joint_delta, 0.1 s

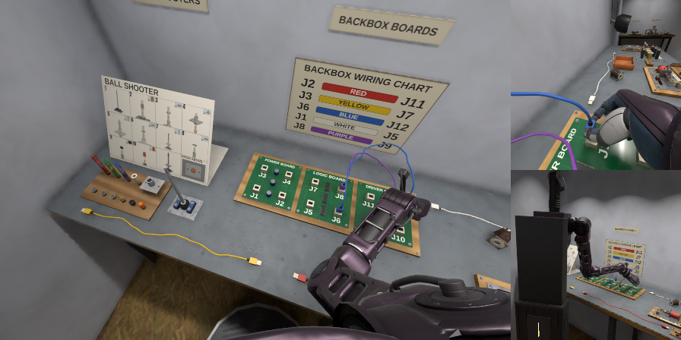R joints 16 -1 58 87 -35 -49 86, 375 -544 892, 58 -30 -76, -52 -85 -7, 4, tips 14 27 105, 15 51 105, 5 37 52, -8 36 47, -18 35 42. Torso joints 813. Base. Camera 122 -17 1524, 58 -11 -81, -19 -98 0

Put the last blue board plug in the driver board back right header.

R495501497506514494488496t501523491i502479491m500500500r500499500l500500500 B500500500
